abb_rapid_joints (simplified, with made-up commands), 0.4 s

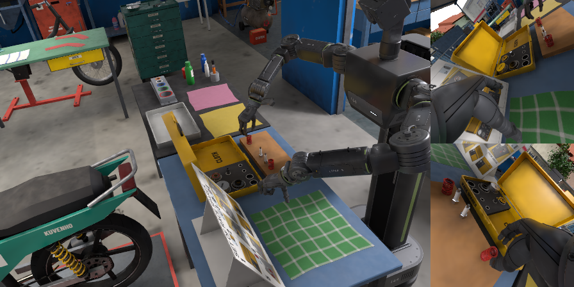R joints 82 80 -101 115 64 -38 24, 477 -315 90, 0 0 -100, 93 38 0, 36, tips 13 15 105, 20 64 105, 5 63 106, -8 34 56, -18 33 50. L joints 98 44 -115 91 107 -33 -18, 577 142 125, 2 -1 -100, -57 82 -2, 81, tips 13 9 104, 20 -88 105, 6 -88 105, -8 -34 56, -18 -33 51. Torso joints 716. Base. Camera 968 960 993, -20 -80 -57, -94 32 -12
T_ROB_R: MoveAbsJ [81.6,79.7,-101.4,115.4,64.4,-37.7,24.2], v10, fine, tool0;
T_ROB_R: g_MoveTo 35.7;
T_ROB_R: Set_thumb [12.6,15.2,104.6];
T_ROB_R: Set_index [20.3,63.8,105.2];
T_ROB_R: Set_middle [4.9,63.1,105.7];
T_ROB_R: Set_ring [-8.1,34.1,55.7];
T_ROB_R: Set_little [-17.8,33.1,49.8];
T_ROB_L: MoveAbsJ [97.8,44.0,-115.2,90.8,106.8,-32.8,-17.9], v10, fine, tool0;
T_ROB_L: g_MoveTo 80.6;
T_ROB_L: Set_thumb [12.6,9.0,103.7];
T_ROB_L: Set_index [20.4,-87.8,104.8];
T_ROB_L: Set_middle [5.5,-87.7,105.0];
T_ROB_L: Set_ring [-8.3,-33.7,55.7];
T_ROB_L: Set_little [-18.2,-32.6,50.5];
Set_torso [716.0];
Set_base [0.0,0.0,0.0];

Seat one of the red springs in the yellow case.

T_ROB_R: MoveAbsJ [79.3,78.6,-102.3,113.4,63.2,-34.5,24.8], v30, fine, tool0;
T_ROB_R: g_MoveTo 35.9;
T_ROB_R: Set_thumb [13.0,15.6,104.6];
T_ROB_R: Set_index [20.2,63.1,105.1];
T_ROB_R: Set_middle [4.9,63.2,105.7];
T_ROB_R: Set_ring [-8.2,34.2,55.9];
T_ROB_R: Set_little [-17.3,33.2,49.2];
T_ROB_L: Set_thumb [12.6,9.1,104.0];
T_ROB_L: Set_index [20.4,-87.2,105.2];
T_ROB_L: Set_middle [5.6,-87.9,104.9];
T_ROB_L: Set_ring [-8.0,-33.8,55.9];
T_ROB_L: Set_little [-17.6,-32.6,51.0];
Set_base [-0.2,0.0,0.0];
